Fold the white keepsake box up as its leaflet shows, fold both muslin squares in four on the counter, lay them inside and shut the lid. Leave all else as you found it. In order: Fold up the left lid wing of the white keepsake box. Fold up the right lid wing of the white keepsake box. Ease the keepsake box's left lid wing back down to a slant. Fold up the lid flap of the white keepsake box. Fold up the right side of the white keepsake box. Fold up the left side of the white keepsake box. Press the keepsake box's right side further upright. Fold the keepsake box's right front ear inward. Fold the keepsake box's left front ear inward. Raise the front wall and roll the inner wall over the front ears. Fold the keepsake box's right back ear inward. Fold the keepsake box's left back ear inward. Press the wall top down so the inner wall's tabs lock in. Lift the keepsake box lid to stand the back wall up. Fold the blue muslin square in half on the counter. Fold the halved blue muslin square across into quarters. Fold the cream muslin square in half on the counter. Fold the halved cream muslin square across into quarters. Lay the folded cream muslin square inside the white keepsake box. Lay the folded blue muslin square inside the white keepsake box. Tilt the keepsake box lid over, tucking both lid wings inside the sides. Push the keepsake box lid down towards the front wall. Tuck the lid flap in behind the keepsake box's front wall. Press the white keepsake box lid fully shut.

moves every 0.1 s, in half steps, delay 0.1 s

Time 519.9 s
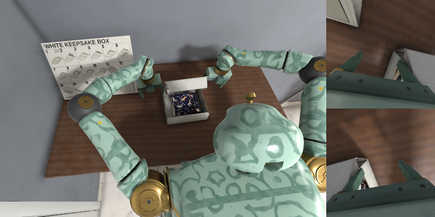C560 R560675387489599506599510509096e624602346 L483676377509599508598490517096e440605313

R493508496507496499500 L509508500507504504500
R493506496507498499500 L509506500510504503500
R493506496510498498500 L509506500512504504500
R493504496513496497500 L509504500513502504500
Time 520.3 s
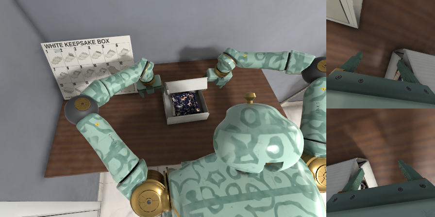C560 R560675387487599511599512509096e625601345 L483676377509599514598489516096e438605312

R493504496516496499500 L509504500515502505500
R493504496516496499500 L509504500515504505500
R493504496516496499500 L509504500515504505500
R493504496517496497500 L509504500515504505500
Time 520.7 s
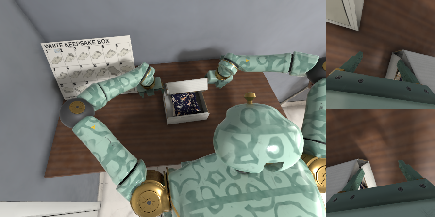C560 R560675387486596522599512510096e628600344 L483676377507597525598489515096e436604309

R493502496517496497500 L509504500517504506500
R493504496516496499500 L509504500517502506500
R493504496515496501500e492484494 L509504500515502505500
R493504496513496500500e494486495 L509504500513504504500
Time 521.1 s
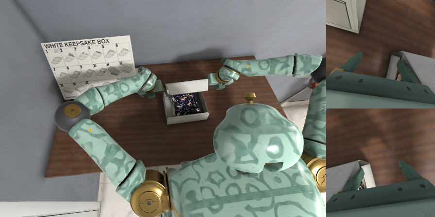C560 R560675387485593534599511511096e629598342 L483676377505593537598489515096e433604306

R493504496512496499500 L509504500512504504500
R493504496
R493504496502496496500 L509506500501504503500
hold
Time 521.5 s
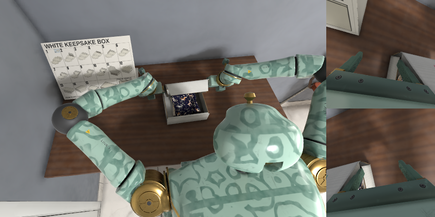C560 R560675387484590541599512512096e630596341 L483675377504590543598489514096e432605304

hold
R495504497505496498500 L507506499505502503500
R495504497513498500500e503508504 L507504499512502504500
R495504497515498501500 L507504499514502503500
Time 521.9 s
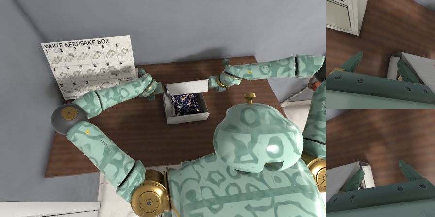C560 R560675387484589543599511513096e629596341 L483675377504589546598489513097e432605304

R495504497515496501500 L505504498514504503500
R496504496513496500500 L505504498514504503500
R497504496513498500500 L505504498513502504500e490514497
R497504496514498498500 L505504498512502504500
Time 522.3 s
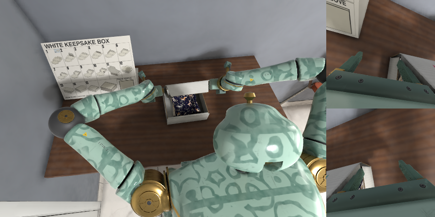C560 R560675387482583553598513513097e632597341 L483675377503583556599488512097e429606302

R497504496514498498500 L505504498513502502500
R497504496513496500500 L505504498513502502500
R497504496513496500500 L505504498512504504500
R495504497513498500500 L505504498512504504500
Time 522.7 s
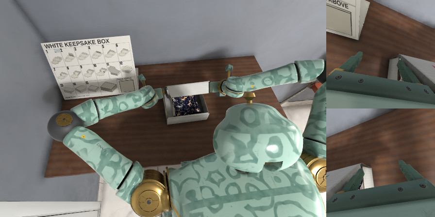C560 R560675387481576562598513515097e632597341 L483675377503577564598487511097e427609301

R495504497512498499500 L504504497512502504500
R495504497512496499500 L504504497510502503500
R495504497512496499500 L505504498510504503500
R496504496512498499500 L505504498510504503500
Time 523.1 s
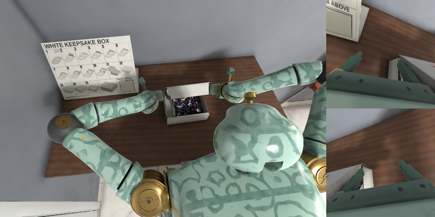C560 R560675387479570569598514516097e633599342 L483675377502571570599487510097e426611300

R496504496510498498500 L505504498510502503500
R495504497510496498500 L505502498508502502500
R495502497510496498500 L505502498507504504500
R495504497509496500500e476484499 L505502498507504504500e506496505
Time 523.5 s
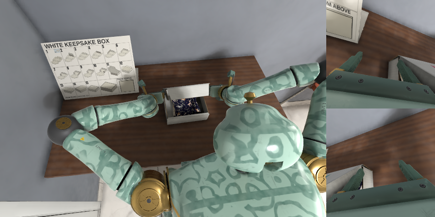C560 R560674387478564574598514517097e632600342 L483675377502566575599486510097e425614299

R495504497507498499500e458462495 L505502498507504504500e505486507
R493504496505496498500e440444486 Le509482504
R495502497502498496500e428436478
R495502497501498494500e429442476 Le506490505
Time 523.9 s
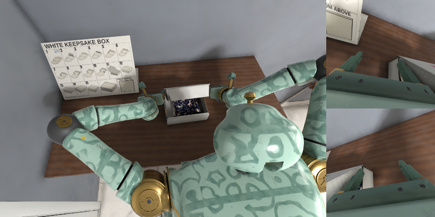C560 R560674387477559577597515517096e626594341 L483675377501562578599487509097e425612299

R495500497e437456478
R496500498502498496500e458474486 L505502498
hold
hold
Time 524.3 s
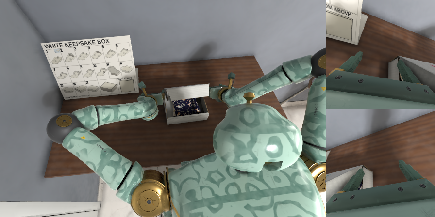C560 R560674387478559578598513517097e615585337 L483675377502562578599487509097e426611299

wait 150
R494502499
hold
hold
hold
hold
hold
hold
hold
hold
hold
hold
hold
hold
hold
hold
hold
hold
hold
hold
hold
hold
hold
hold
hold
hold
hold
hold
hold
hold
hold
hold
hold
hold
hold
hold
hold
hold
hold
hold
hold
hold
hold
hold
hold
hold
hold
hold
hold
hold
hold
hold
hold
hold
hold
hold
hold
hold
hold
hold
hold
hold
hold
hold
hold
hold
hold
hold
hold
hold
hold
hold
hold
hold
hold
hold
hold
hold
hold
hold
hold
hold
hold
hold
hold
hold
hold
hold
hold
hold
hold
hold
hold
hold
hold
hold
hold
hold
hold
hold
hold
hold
R496502498493496492500e504500500 L503502499495502506500
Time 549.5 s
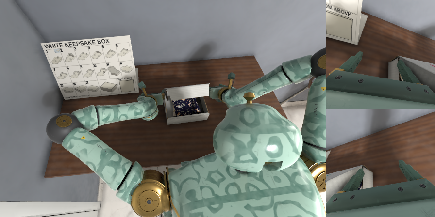C560 R560674387478559578598513517097e615584336 L483675377502562578599487508097e426611299

R499502497487496485500e508496497 L503500499488504512500e511488510
R501500498487496482500 L500498500486504515500
R501498498490496479500e487488491 L500498500488504516500e513486513
R501496498494496481500 L500496500488504519500
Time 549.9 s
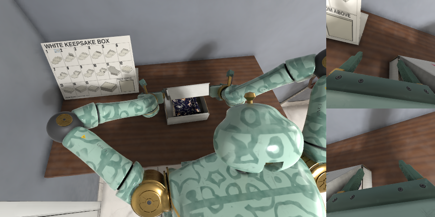C560 R560673387482565574598507518097e616583336 L483674377499567574599492508098e427609300

R501496498495496482500e486490493 L500496500491504518500
R501496498495496482500 L499498497492504516500
R502498496496498485500e486496497 L499500497493502514500
R501502494499498488500e496502503 L500502496495502511500
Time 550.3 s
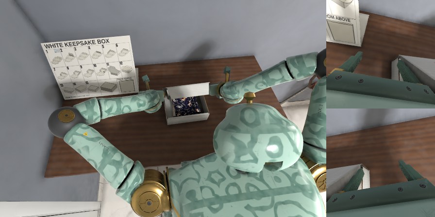C560 R561672388488570571598497519097e614581334 L482672377494571570600503506098e430605302

R499504493499498493500 L501506494
R498506490e504508506 L502508492
R498508490e506512510 L503508490
R500508491e506512510 L504508488
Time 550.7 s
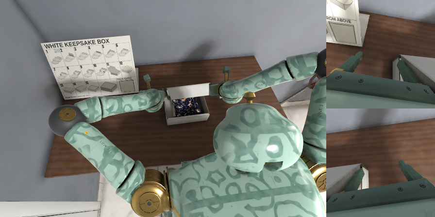C560 R561672387490570571598494519097e615582334 L482672376492572569600506505097e431604302

R500510491e503510508 L503508490
Re499508506
R498508495
hold
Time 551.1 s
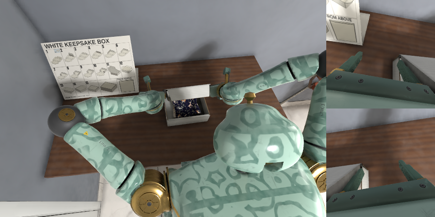C560 R561672385490570571598494519097e618584336 L482672375492572569600506506097e430604302

hold
R498504499497496492500 L501504498496504507500
R498500499498492490500e497502501 L502500501496506509500
R497496501499492488500e504502502 L501496503496508512500
R497494501499492488500 L501494503497508510500e500496500
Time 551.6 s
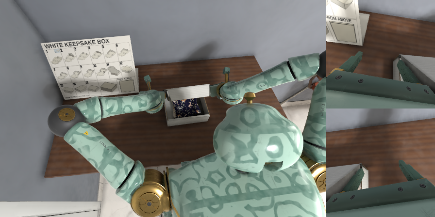C560 R561671386490570570597493521097e618584336 L482672375492572569600508504098e431603302

R496492503501490489500e502502501 L501492503499510511500
R496492503502490487500e504504502 L501492503499510511500e498502504
R498492504503490490500e503504504 L503494504499510511500e502504501
R496494503503490490500e503504504 L503494504499510511500
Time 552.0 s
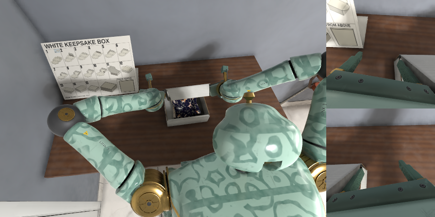C560 R561670386491571570595486527097e620584336 L482671376491573568599514498097e431603302

R495494502503490490500 L503492504500510509500
R495494502502492492500e503504504 L504494504500510509500
R496496500501494494500 L504496502
Re510512507 L505500498
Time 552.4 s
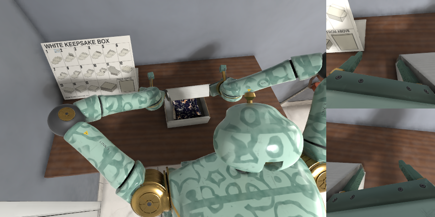C560 R561669387491571570592479533097e621585336 L482670377491573568597521491097e431602302

R497500496 L504500496
R497502496e509514509 L504502496
R496502494e509514509 L504502496
Re507514508 L504502496
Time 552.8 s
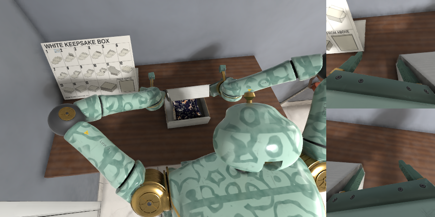C560 R561669387491571570591478534097e623587337 L482670377491572568597522490097e431602302

R497504496 L503502495
R497502496 L503502495
R496502494 L504502496
L504502496
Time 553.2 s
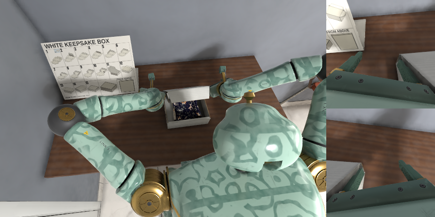C560 R561670386491571570591478534097e624589338 L482670376491572568597522490098e431602302

hold
L504502497
hold
hold
R496502498494498499500 L504504497491504500500
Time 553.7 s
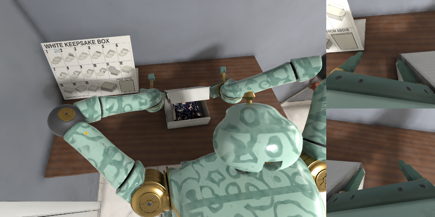C560 R561670386491571570591478534097e624589339 L482670375491572569597522491097e431603302

R496502500487496498500e513512504 L503504499485506499500
R496502500483496498500 L504504500483506498500
R496502500483496498500e515514505 L504504500486504497500
R496502500483496498500 L504504500486504497500e499512506
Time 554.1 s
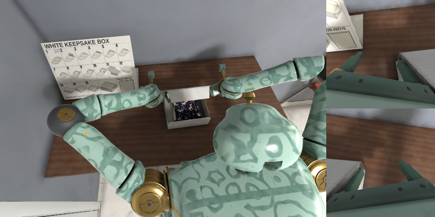C560 R561671386490577563590480538097e627591339 L482671376494579561597519486097e431602302

R496502498485496499500 L504504500485506499500
R495504497485496499500 L504504500483504498500
R496504498483496498500 L504506497484504496500
R496504498482496500500 L504506497484504496500
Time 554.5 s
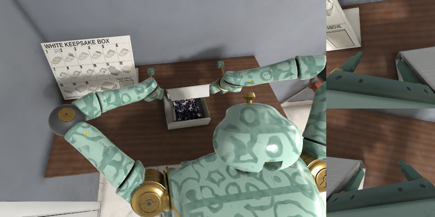C560 R561671386490584554589484543097e628592339 L483672376497585552597516481097e431603302

R495504497482496500500 L504506497482502496500
R495504497484498501500 L505506498481502497500
R495504497484498501500 L505506498484502496500
R496506498482496500500 L504506497484502496500
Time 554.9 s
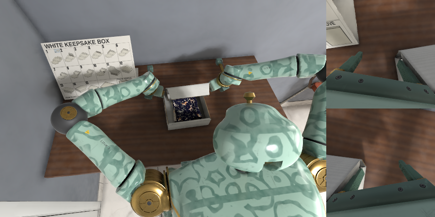C560 R561672386489590542588489546097e629594340 L483673375500591541597510477097e432603304

R496506496482496500500 L504506497484502496500
R496506496483498498500 L504506497484502496500
R497504496485498499500 L504506497484504496500
hold
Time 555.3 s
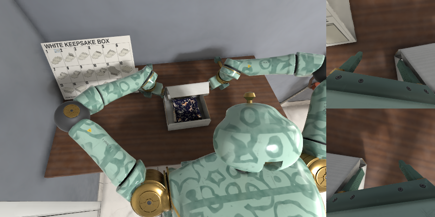C560 R561673385489595530587495549097e629596341 L483674375504595531597504475097e433604306

R496502498497500501500 L505502498496500500500
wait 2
L503502499
R496500498501500498500 L503500499502500501500
R497498496506498496500 L504498497504502504500
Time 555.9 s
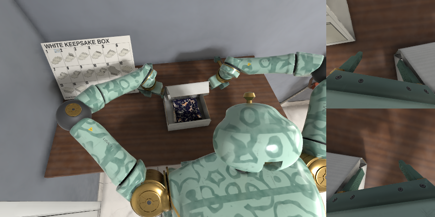C560 R561673385488595528587497550097e629597342 L483674375505596528596503474097e434604307

R497496496509498495500 L502496496508502506500
R500494496510498494500 L502494496509502509500
R500494496510498494500 L502494496509502509500
R498496495511496496500 L504496496508502506500
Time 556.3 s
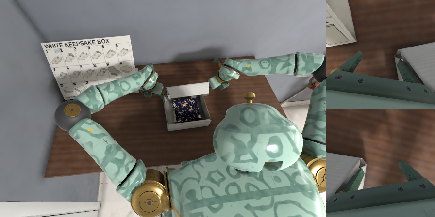C560 R561673385490594532586492550097e628595341 L483673375501595532596508473098e434603306

R496496494510496498500 L504496496507502504500
R496496494509498500500 L503496495508502502500
R496496494509498500500 L503498495510502503500
R496496494509500500500 L503498495510500503500
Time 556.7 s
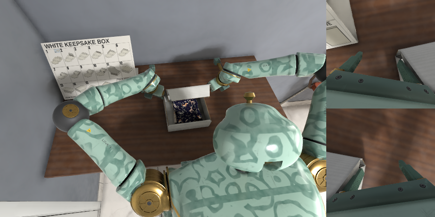C560 R561672384491592538585487551097e628594340 L483672374499593537595512471098e433602305

R497498492509500500500 L504498493508500502500
R497498492509500500500 L504498493508500502500
R498498495509500500500 L504498496508500502500
L504500497
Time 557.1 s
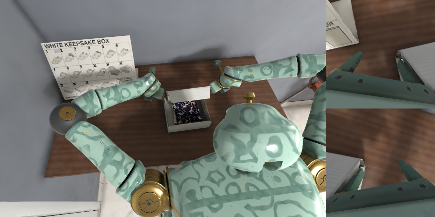C560 R561672383491589544585484551097e629593339 L483672373498590543595515472097e432602303

L504500497
hold
hold
R498502495499508502500 L503502495501492498500
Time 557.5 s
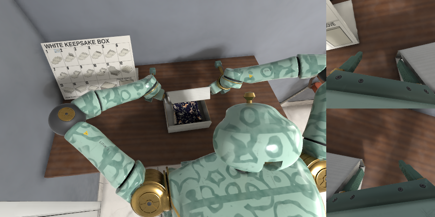C560 R561672383490588546585483551097e629592339 L483672372498589545595516472097e432602303

R500502491500516504500 L503502490500484496500
R501502489500518504500 L503504490500482496500
R499502488500518504500 L504504491500484496500
R497502487499518506500 L505502489500482496500e509490504
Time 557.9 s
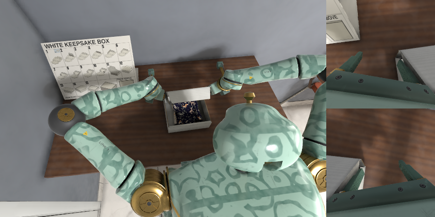C560 R562672381492588546590486542096e629592339 L483672371496589545597513482097e431603302

R496502489500518504500 L505502489500482496500e509490504
R496502489500518504500 L506502487499482497500e506494505
R495502487500518504500 L506502487500482496500
R495502487500518504500 L507502490500482496500
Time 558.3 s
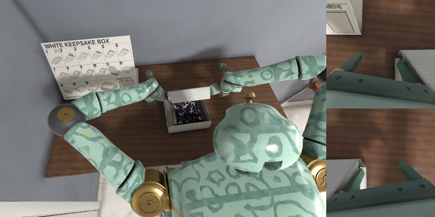C560 R562673379494588546595491530096e629593340 L483673369494589544599509494096e431602302

R495502488499516502500 L507502490501482498500
R495500493500510500500 L508500493500488500500
hold
hold
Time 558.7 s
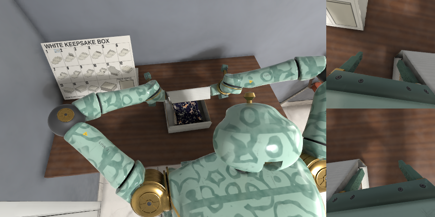C560 R562673378495588546598495521096e629593340 L483674367493589544600505504096e431603302

R492498498504500497500 L507500499503500504500
R492498498508500497500 L507500499507500504500
R492498498510500498500 L507498499509500504500
R493498496510500498500 L507498499509500504500
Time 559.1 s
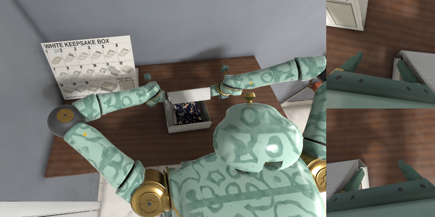C560 R562673378494587549598495521095e629593340 L483674367493588547600505504096e431603302

R493498496510500498500 L507498499509500504500
R493498496513500497500 L507498499509500504500
R492498498513500497500 L507498499511502505500
R492498498513500497500 L507498499511502505500
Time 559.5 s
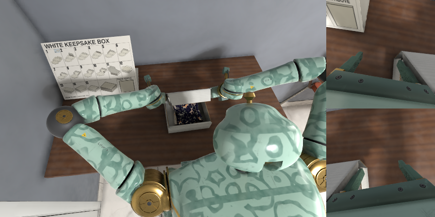C560 R562673377493584555598494520095e629593340 L483674367492585552600506505096e430604301

R492498498510500498500 L507498499512500504500
R494498499510498498500 L507498499510500503500
R494498499513498497500 L507498499509500504500
R493498496513500497500 L507498499509502504500
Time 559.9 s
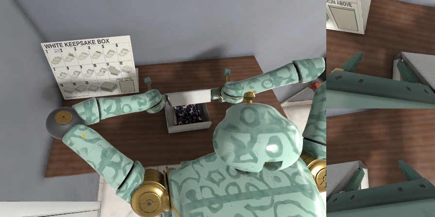C560 R562673378492580559598494520096e628593340 L483673367491581558600507506096e429604301

R493498496512500499500 L507498499510502503500
R492498498512500499500 L507500499510502503500
R492498498512500499500 L507500499510502503500
R492498498510498498500 L507500499510502503500
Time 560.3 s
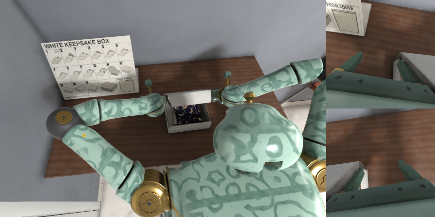C560 R562673377493575565598493519096e627592340 L483673367490577563599508506096e429605301

R492498498510498498500 L507500499510502503500
R493498496512498499500 L507500499510502503500
R493500496512498499500 L507500499509502500500e504498504
R492500498511498501500 L507500499509502500500
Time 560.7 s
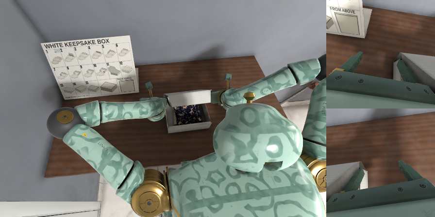C560 R562673377492571570598492519096e625592340 L483673367489572568599509507096e429605301

R492500498509498500500 L507500499508504502500
R492500498509498500500 L509500500508504502500
R492500498509498500500 L508500497509504500500e509492504
R493500496509498500500 L508500497509502500500
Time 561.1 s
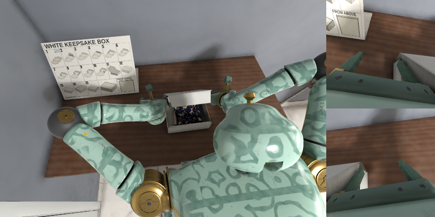C560 R562673377493566575598491517096e623592341 L483673367488567573599509508096e429605301

R492500498506496501500 L507500499e513486506
L507500499502504501500e507492504
hold
hold
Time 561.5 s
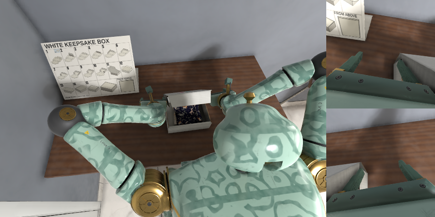C560 R562673377492563577598491517096e621592341 L483673367488565575599509508097e431603302

R496500498 L505500498
R498500499 L503500499
R501500498498498499500 L501500498
R503500499e499494497 L499500497e492514494
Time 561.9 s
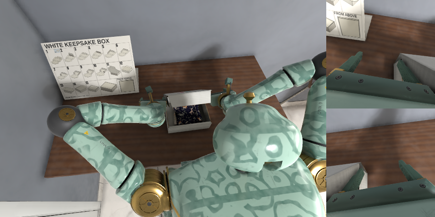C560 R563673377492563577598491518097e622592341 L483673367488565575599509508097e430603302

R503500499 L499500497497502501500e488520496
R503500499 L496500498
R504500500 L496500498
R506500501 L494500499
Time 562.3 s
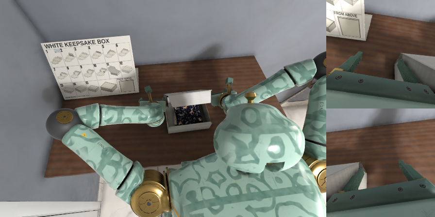C560 R563673377491564577598491518098e622591340 L482673366489566575599509507098e428606300

R506498501498500499500 L494500499
R507500499 L495500497498500499500
R512502499496502504500 L491500496496498494500
R516504499493504510500 L487502496495494488500
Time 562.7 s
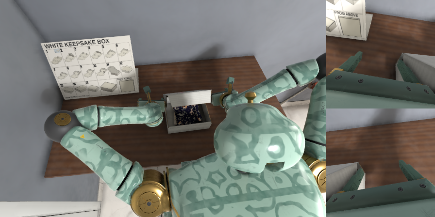C560 R565673377491565576598491519098e624591340 L481674366490567574599509506098e427606299

R517504497491506513500 L485504495494494486500
R517506497488506514500 L485506495495494484500e476530472
R516504499488506514500 L485504495495494484500e475534470
R516504499489506513500 L483504494492494485500e478530471
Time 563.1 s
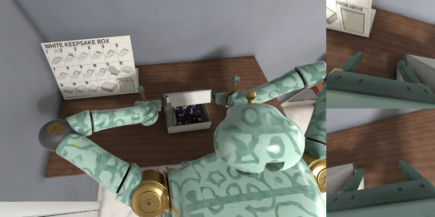C560 R568675377488569571599502515098e632594339 L478675365494571571599498511098e423610294

R517504497489506513500 L485502495492494485500
R513502495490506511500 L487504494494494486500
R508502497494504508500 L494504495
R503502499 L497502496499498497500
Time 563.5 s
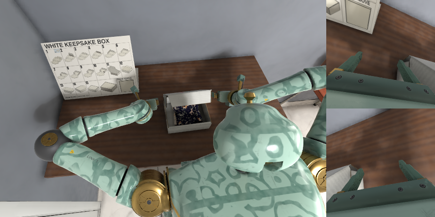C560 R571675377485573567599511510098e641597338 L475676364498574567598488515098e419615288

hold
hold
R502496487495500497497 L500496504495500502497
R501492476489498495500 L502494510487502503494
